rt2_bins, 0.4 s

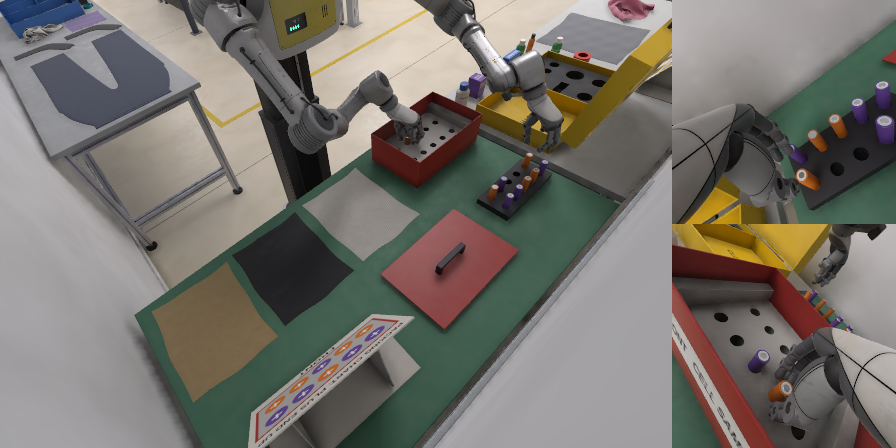R 372 184 889, 0 3 -100, 90 45 1, 30, tips 15 27 134, 26 73 135, 6 74 135, -11 43 71. L 724 376 941, -1 0 -100, -100 -1 1, 31, tips 15 -27 134, 26 -74 135, 7 -74 135, -11 -44 71. Base. Camera 1033 -598 1727, -52 33 -79, 65 76 -11

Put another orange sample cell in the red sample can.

0 128 128 155 128 128 128 181 128 128 128 128 128 128 128 128 128 128 128 128 128 128 113 128 128 128 197 129 122 127 128 131 128 128 130 128 128 128 128 128 128 128
